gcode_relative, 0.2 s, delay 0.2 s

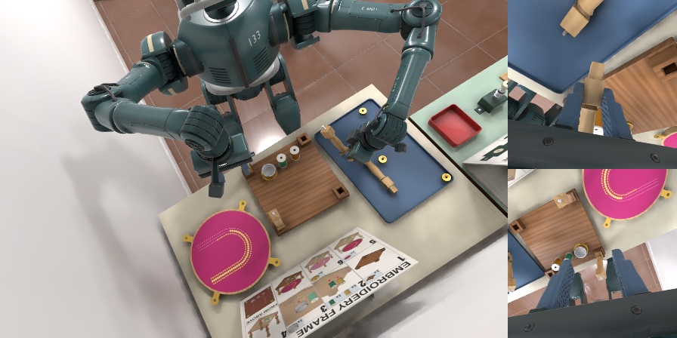R 488 -93 347, 0 0 -100, 0 -100 0, 48. L 429 226 102, -27 -28 -92, 73 -68 -1, 23. Base. Camera 785 -4 982, -42 -6 -91, 27 95 -18

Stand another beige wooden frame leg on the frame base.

T2 G91 G1 X-34.7 Y-30.0 Z5.5 A-6.1 B9.8 C-12.0 S0.0
